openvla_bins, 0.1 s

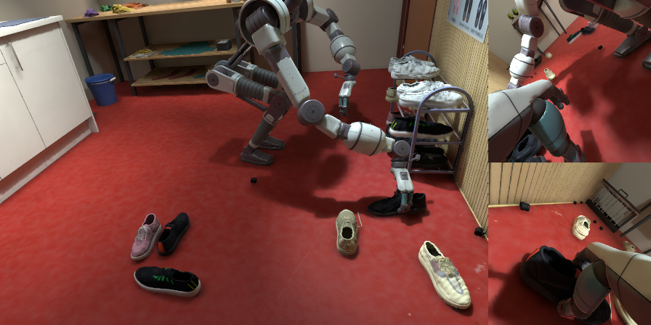R 735 191 1601, 1 85 52, -5 52 -85, 67, tips 21 16 153, 30 102 154, 6 104 154. L 625 -327 2092, 20 86 46, 45 -50 74, 108, tips 21 7 153, 30 -123 154, 6 -122 155. Base. Camera 1109, -11 -85 -51

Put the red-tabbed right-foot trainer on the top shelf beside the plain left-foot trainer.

127 116 120 128 128 128 113 128 128 128 128 128 128 128 128 128 128 128 128 128 128 128 231 128 128 128 128 128 128 128 128 128 128 128 128
